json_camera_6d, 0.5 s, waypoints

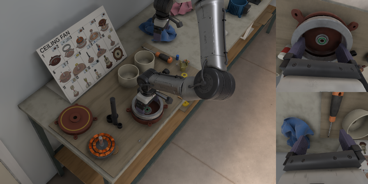R 121 -313 1501, 0 63 78, -42 71 -57, 94. L 43 59 1302, 0 63 78, -62 61 -49, 92. Base. Camera 1105, 0 -63 -78
{"right": {"position": [0.121, -0.313, 1.501], "rotation": [0.908, 0.325, -0.265, -0.419, 0.707, -0.570], "gripper": 0.094}, "left": {"position": [0.043, 0.059, 1.302], "rotation": [0.783, 0.483, -0.393, -0.622, 0.607, -0.494], "gripper": 0.092}, "base": [0.000, 0.000, 0.000]}

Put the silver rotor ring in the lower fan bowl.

{"right": {"position": [0.121, -0.312, 1.501], "rotation": [0.908, 0.325, -0.265, -0.419, 0.707, -0.570], "gripper": 0.094}, "left": {"position": [0.042, 0.064, 1.308], "rotation": [0.783, 0.483, -0.393, -0.622, 0.607, -0.494], "gripper": 0.094}, "base": [0.000, 0.000, 0.000]}
